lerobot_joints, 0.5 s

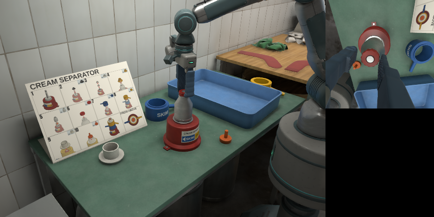R joints -33 22 92 -1 66 157, 497 296 223, 1 -1 -100, 83 -55 1, 50. Torso joints 103. Base. Camera 36 1102 637, 50 -73 -47, -83 -56 0
{"j1.pos": -32.7, "j2.pos": 22.3, "j3.pos": 91.8, "j4.pos": -0.7, "j5.pos": 65.5, "j6.pos": 156.7, "grip.pos": 55, "t1.pos": 103.0, "forward.pos": 0.0, "left.pos": 0.0, "turn_left.pos": 0.0}

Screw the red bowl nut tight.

{"j1.pos": -34.4, "j2.pos": 24.4, "j3.pos": 88.4, "j4.pos": -0.5, "j5.pos": 67.0, "j6.pos": 95.4, "grip.pos": 55, "t1.pos": 103.0, "forward.pos": 0.0, "left.pos": 0.0, "turn_left.pos": 0.0}
